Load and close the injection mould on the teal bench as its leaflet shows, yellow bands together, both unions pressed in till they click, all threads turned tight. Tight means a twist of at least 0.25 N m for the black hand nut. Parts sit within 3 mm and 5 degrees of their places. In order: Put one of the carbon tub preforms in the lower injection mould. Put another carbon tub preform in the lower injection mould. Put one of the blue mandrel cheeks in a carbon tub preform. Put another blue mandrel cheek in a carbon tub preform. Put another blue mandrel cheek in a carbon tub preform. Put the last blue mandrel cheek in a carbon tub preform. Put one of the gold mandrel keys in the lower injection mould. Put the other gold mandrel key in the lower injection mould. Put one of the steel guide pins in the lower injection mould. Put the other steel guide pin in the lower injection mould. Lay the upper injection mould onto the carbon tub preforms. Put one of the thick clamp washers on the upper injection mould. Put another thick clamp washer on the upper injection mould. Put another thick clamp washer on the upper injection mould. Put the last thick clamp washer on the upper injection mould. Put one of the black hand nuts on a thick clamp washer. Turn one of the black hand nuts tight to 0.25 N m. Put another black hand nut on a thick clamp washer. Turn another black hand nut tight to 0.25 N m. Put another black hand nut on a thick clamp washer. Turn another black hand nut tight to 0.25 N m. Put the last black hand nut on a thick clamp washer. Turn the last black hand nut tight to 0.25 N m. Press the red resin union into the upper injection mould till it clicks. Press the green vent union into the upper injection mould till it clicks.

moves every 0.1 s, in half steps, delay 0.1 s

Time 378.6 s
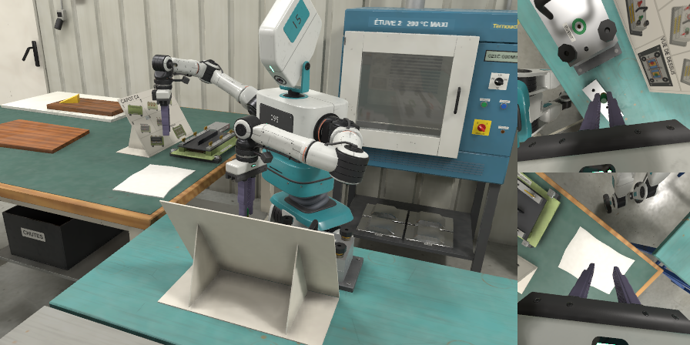C522 R411630676500600500511500401045e446580740 L494654549499600500435499424016e560600514

L593466448e602496507
L593474446500496498500
L591486446500496498500
L580514454500496498500
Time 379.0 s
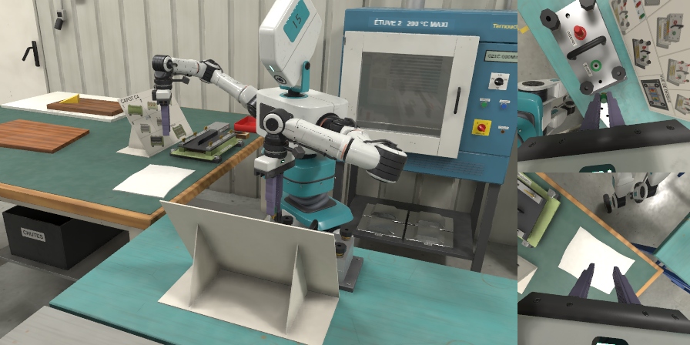C522 R411630676500600500511500401045e446580740 L514647538499600500438500422016e583600515

L562540465
L535546480
L514538493
L504522498
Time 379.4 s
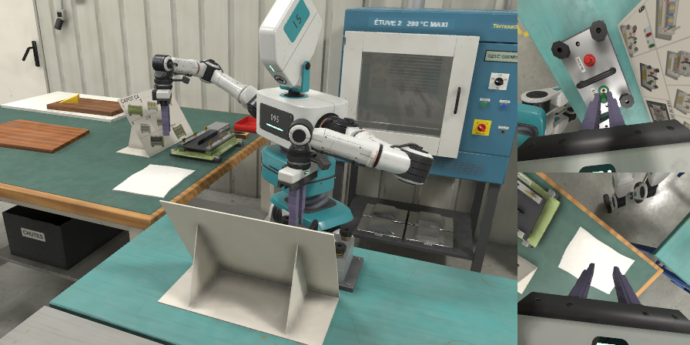C522 R411630676500600500511500401045e446580740 L527653530500600501439500421016e600603520

L500508500500498500500
hold
hold
L498502500
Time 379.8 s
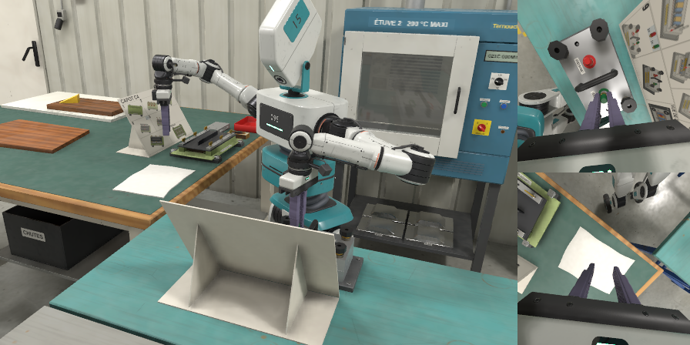C522 R411630676500600500511500401045e446580740 L528656530500600500440500420016e601603521

L498508500498500500500
L498512500
L500514500
L500514500
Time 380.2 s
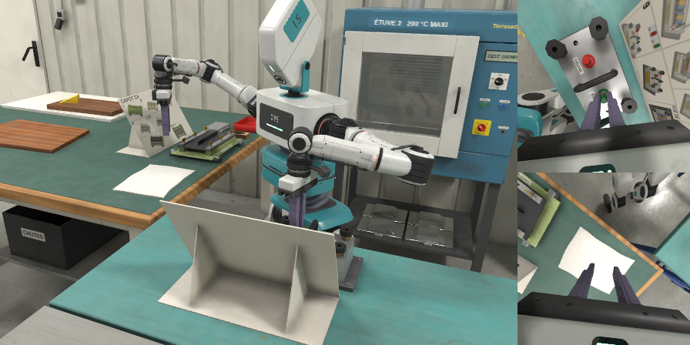C522 R411630676500600500511500401045e446580740 L527658530500600500440500420016e601604521

L500512500
hold
L500502500
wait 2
L500508500
L500514500
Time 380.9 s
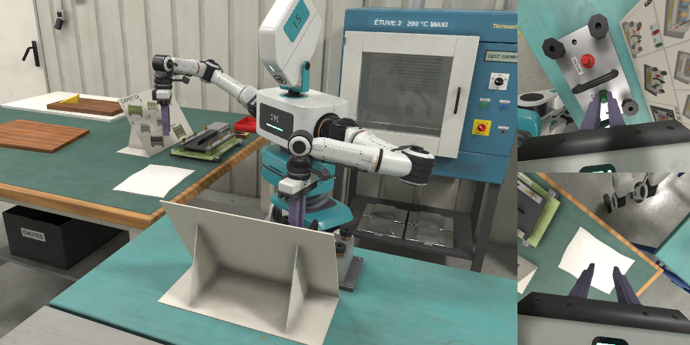C522 R411630676500600500511500401045e446580740 L527660530500600500440500420016e601604521

L500518500
L500524500
hold
L500522500
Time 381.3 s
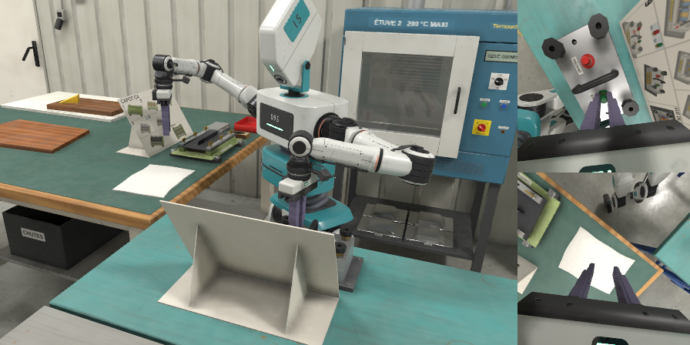C522 R411630676500600500511500401045e446580740 L527660530500600499440499420016e601604521

L500516500
L500508500
L500502500
L500496500
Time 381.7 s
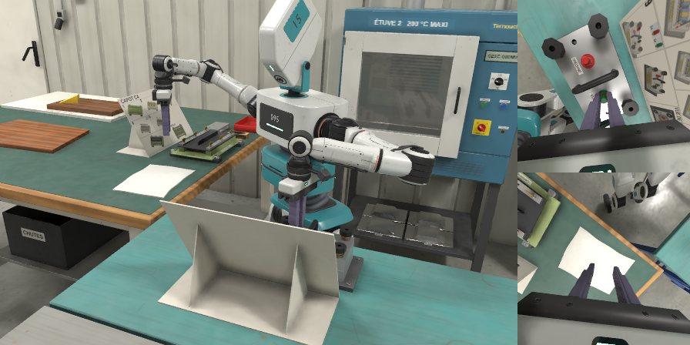C522 R411630676500600500511500401045e446580740 L527660530500600499440500420016e601604521

L500494500
hold
hold
L500494500500500500510
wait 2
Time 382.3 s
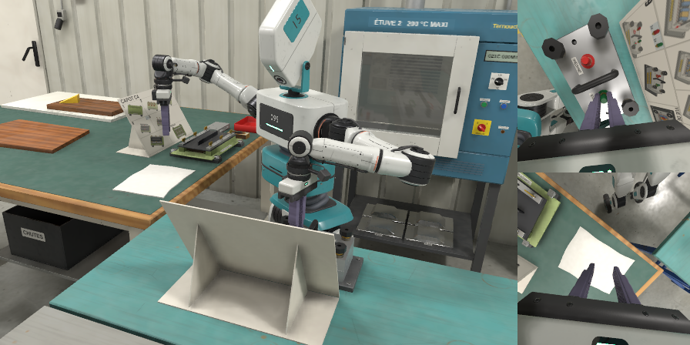C522 R410630676500600500511500401045e446580740 L527660530500600500440500420016e601604521

hold
hold
hold
L500494500
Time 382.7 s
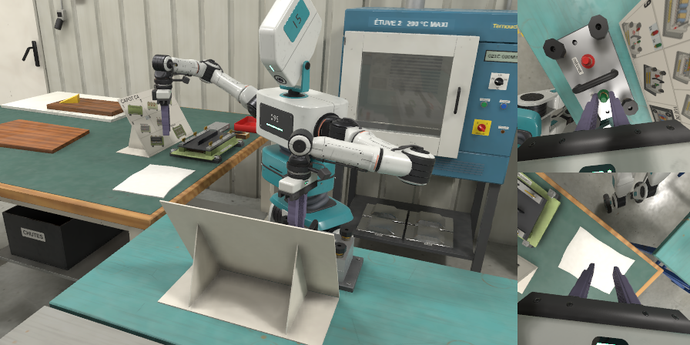C522 R411630676500600500511500401045e446580740 L527659530500600499440500420026e601604521

L500480500
L502464500
L506450496
L508454496
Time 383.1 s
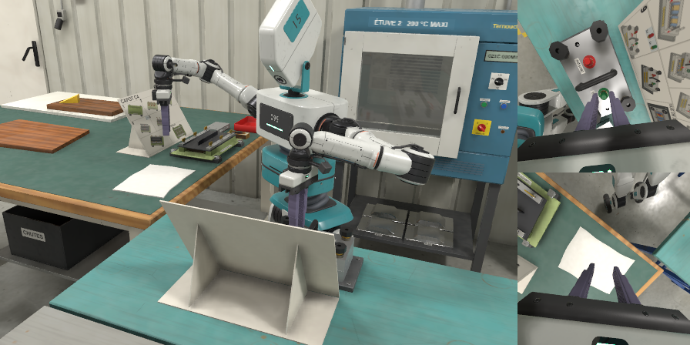C522 R411630676500600500511500401045e446580740 L528653530500600500440500420026e600603521

hold
L502496500
hold
L500500500
L516490491500498500540
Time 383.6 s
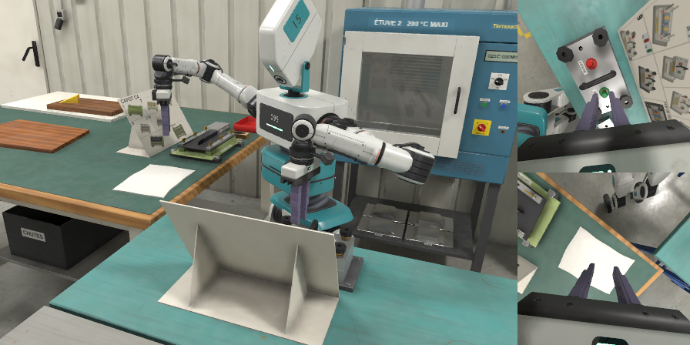C522 R411630676500600500511500401045e446580740 L529649530500600500440500420026e600603520

L547472476500498500540
L574466464500500500540
L586476458500500500540
L588490454500500500540e568518547
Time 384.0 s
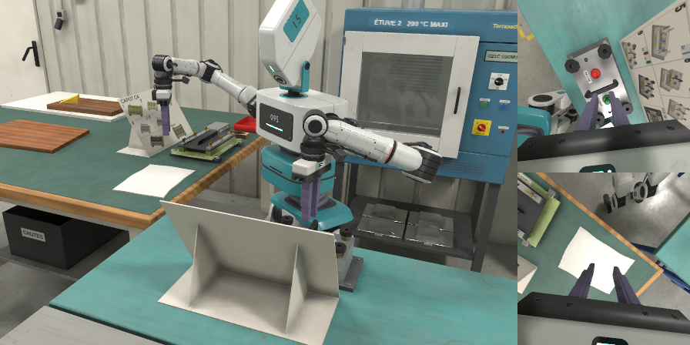C522 R411630676500600500511500401045e446580740 L538644525500600500441500420036e608603525

Re502494500 L588498454500500498540e562516551
L590500456500500498540e561502555
Re500496500 L590502456500500498540e559482563
L586506458500500498540e553472563
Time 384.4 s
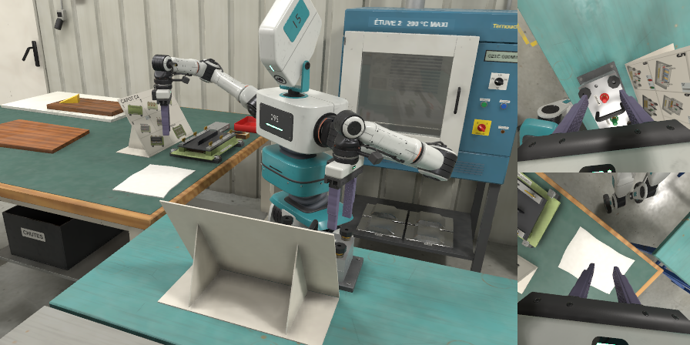C522 R410630676500600500511500401045e447579740 L557643515499600500440500420086e623606536

L576508462498500500522e539466556
L560512469498500500500e530470546
L539516478e517468531
L521516487e509478518
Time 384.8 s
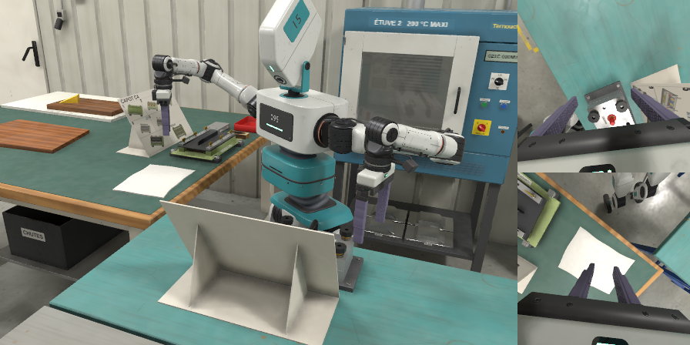C522 R411630676500600500511500401045e447579740 L574644507499600501440500420128e632599549

L508508496e504492508
Le500496502
hold
hold
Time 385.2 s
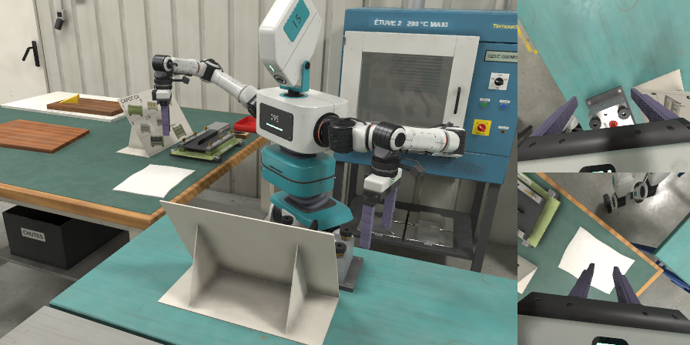C522 R411630676500600500511500401045e447579740 L577646505500600500440500420128e634596551

hold
hold
hold
hold
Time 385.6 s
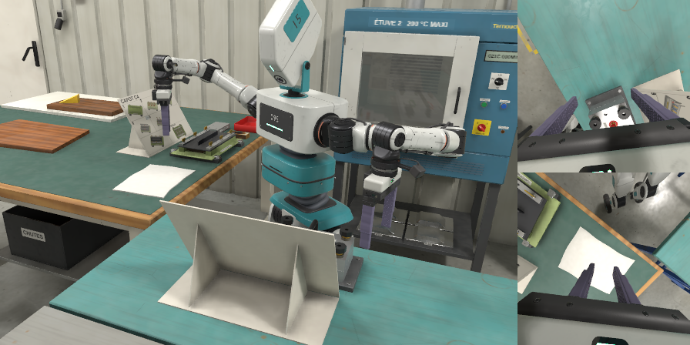C522 R411630676500600500511500401045e447579740 L577646505500600500440500420128e634596551

hold
hold
hold
hold
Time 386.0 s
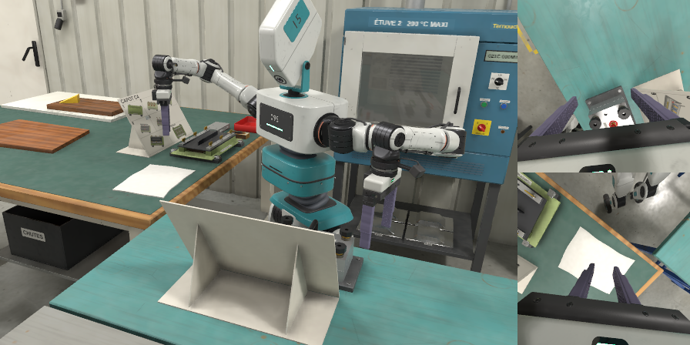C522 R411630676500600500511500401045e447579740 L577646505500600500440500420128e634596551

done
